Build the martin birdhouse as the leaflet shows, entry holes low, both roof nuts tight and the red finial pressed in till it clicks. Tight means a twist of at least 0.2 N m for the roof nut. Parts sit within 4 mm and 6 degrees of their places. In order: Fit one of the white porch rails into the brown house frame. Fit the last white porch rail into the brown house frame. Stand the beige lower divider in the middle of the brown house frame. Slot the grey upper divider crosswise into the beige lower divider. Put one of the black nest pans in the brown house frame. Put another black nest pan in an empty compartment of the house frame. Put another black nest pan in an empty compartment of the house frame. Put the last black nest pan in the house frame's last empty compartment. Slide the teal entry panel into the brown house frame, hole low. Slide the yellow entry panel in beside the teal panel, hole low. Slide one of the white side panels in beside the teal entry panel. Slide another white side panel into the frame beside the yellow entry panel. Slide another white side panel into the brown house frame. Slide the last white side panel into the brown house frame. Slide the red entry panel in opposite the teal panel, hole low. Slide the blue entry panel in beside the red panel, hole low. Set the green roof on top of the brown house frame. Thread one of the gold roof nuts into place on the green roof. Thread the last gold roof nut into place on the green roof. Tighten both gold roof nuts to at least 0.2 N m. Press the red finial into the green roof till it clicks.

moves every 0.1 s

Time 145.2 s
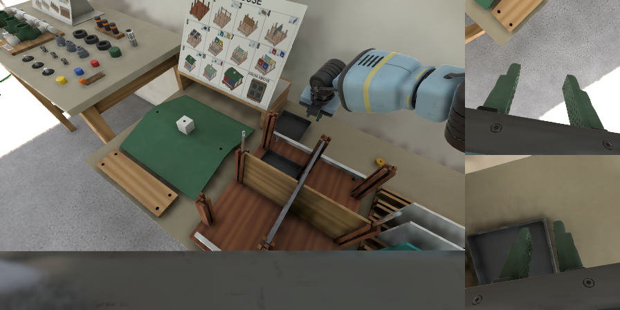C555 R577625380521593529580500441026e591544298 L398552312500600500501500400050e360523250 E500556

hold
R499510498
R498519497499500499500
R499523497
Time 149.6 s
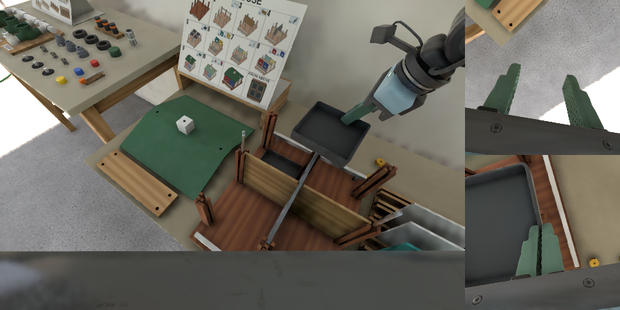C555 R564576326473593523564500577002e634521261 L398552312500600500501500400050e360522249 E500556

R496512477499491500500
R497520482
R498525490500499500500
R499517496
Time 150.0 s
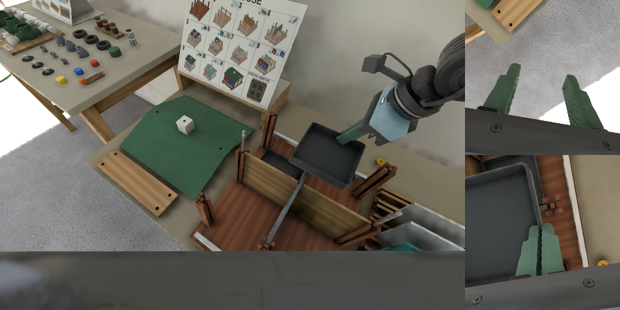C555 R563585319472594521559500581002e636525258 L398552312500600500501500400050e360522249 E500556

R500506499
hold
hold
R494501492499500501500
R489503484
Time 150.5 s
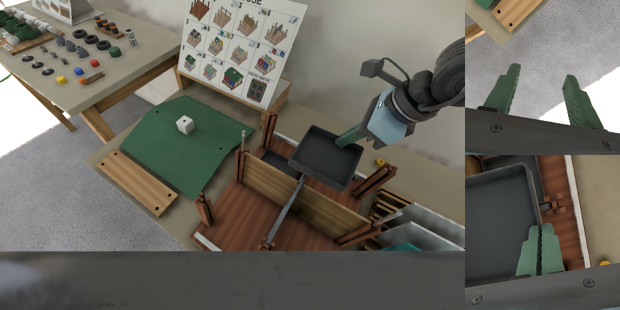C555 R562585318471594520559501581002e636526258 L398552312500600500501500400050e360522249 E500556

R487505482
R488507483499500501500e499499501
R491509488e499500502
R496509495500499500514e500501501
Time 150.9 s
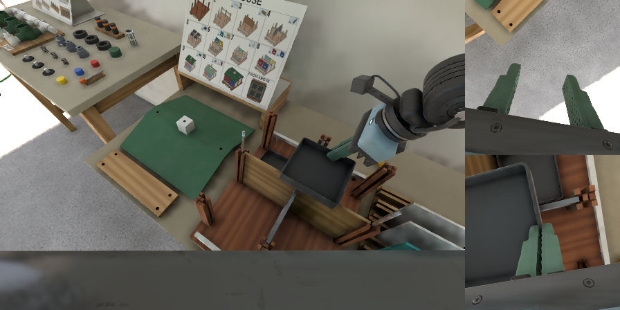C555 R557589311470593520559502581002e636527259 L398552312500600500501500400050e360523250 E500556

R499507498500499500512
hold
hold
hold
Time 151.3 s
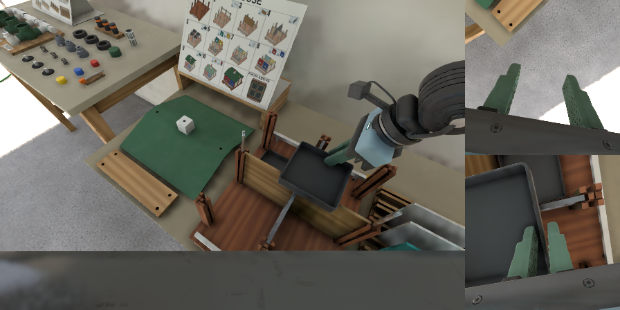C555 R556590311470593520558501581014e636527259 L398552312500600500501500400050e360522249 E500556

hold
R499500501
R492500505
R485499510
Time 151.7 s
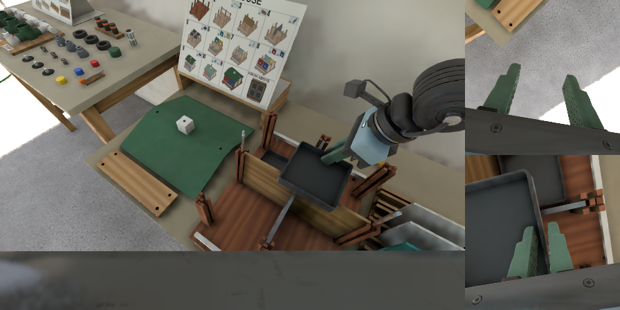C555 R554590312470593520558502581014e635526261 L398552312499600500501500400050e360522250 E500556

R481499513
R481499514501500500500
R483499511
R487499509
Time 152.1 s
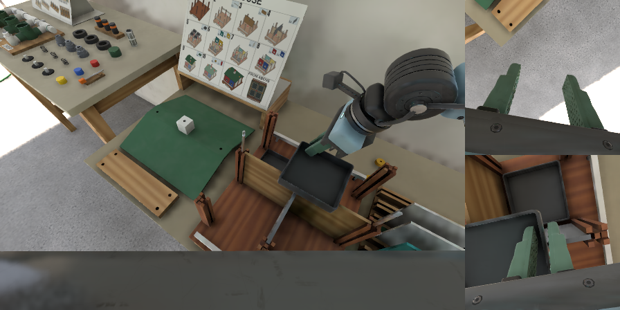C555 R547590318471593520558501581014e629524269 L398552312499600500501500400050e360522249 E500556

R492499505
hold
R500500500
R501500500500500500486
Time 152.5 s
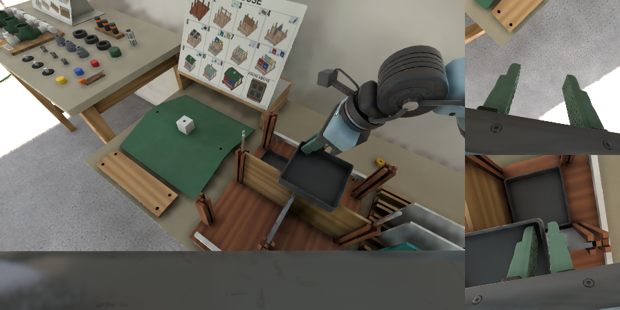C555 R545590319471593520558501581014e627524271 L398552312500600500501500400050e360522250 E500556

hold
hold
hold
R500499500
R503492500
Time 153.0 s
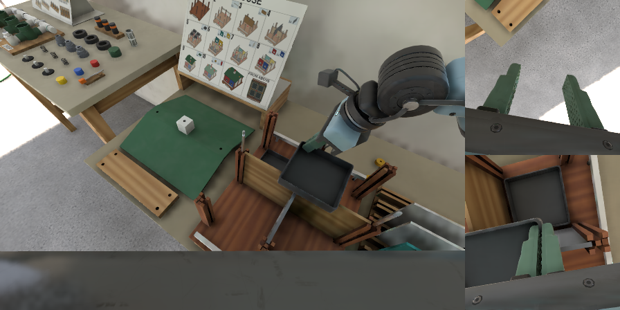C555 R545590319471593520559501581002e627524271 L398552312500600500501500400050e360522249 E500556

R509485500e505493491
R522489500e513498482
R533497500e519506475
R534500500500501500500e518508475
